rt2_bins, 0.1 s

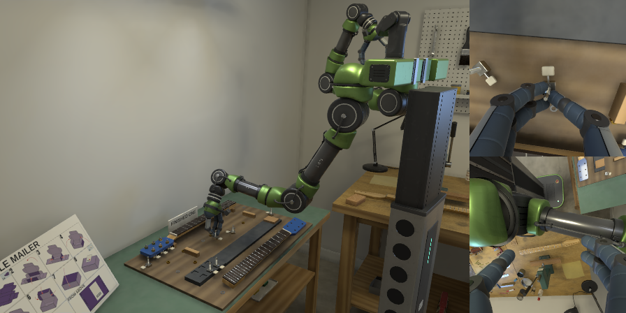R 222 -274 1647, -17 4 -98, 99 0 -17, 90, tips 0 -54 146, 12 53 147, -12 53 147. L 572 390 924, 1 -7 -100, -15 99 -8, 0, tips 0 8 145, 12 -8 148, -12 -4 145. Base. Camera -482 1393 1672, 66 -70 -27, -73 -68 1

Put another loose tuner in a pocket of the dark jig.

0 128 128 128 128 128 128 73 128 128 128 128 128 128 128 128 128 115 145 133 129 128 125 255 128 128 128 128 128 128 128 128 128 128 128 128
